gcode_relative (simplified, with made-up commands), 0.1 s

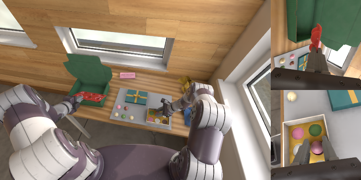R 452 -157 41, 10 60 -79, 99 -17 0, 33. L 434 357 252, 81 -14 -57, 56 -10 82, 2. Base. Camera 17 2 898, 61 2 -80, 3 -100 0

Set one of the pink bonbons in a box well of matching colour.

T1 G91 G1 X0.0 Y0.1 Z13.0
T2 G91 G1 X0.0 Y0.0 Z0.0 A0.0 B0.0 C0.0 S0.1
